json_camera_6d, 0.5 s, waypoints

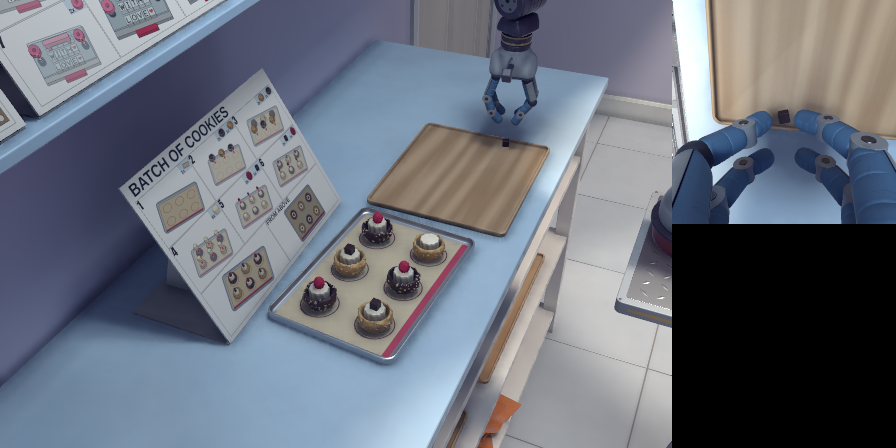R 359 -230 1606, 4 80 60, -94 -17 29, 17, tips 18 -17 146, 18 16 147, -18 17 147, -18 -17 147. Camera 1743, -5 -80 -60
{"arm": {"position": [0.359, -0.230, 1.606], "rotation": [-0.336, 0.573, -0.747, -0.941, -0.171, 0.292], "gripper": 0.017, "thumb": [0.018, -0.017, 0.146], "index": [0.018, 0.016, 0.147], "middle": [-0.018, 0.017, 0.147], "ring": [-0.018, -0.017, 0.147]}}

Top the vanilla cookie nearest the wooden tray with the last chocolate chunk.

{"arm": {"position": [0.370, -0.234, 1.625], "rotation": [-0.392, 0.568, -0.724, -0.919, -0.206, 0.337], "gripper": 0.017, "thumb": [0.018, -0.017, 0.147], "index": [0.018, 0.016, 0.147], "middle": [-0.018, 0.017, 0.147], "ring": [-0.018, -0.018, 0.147]}}
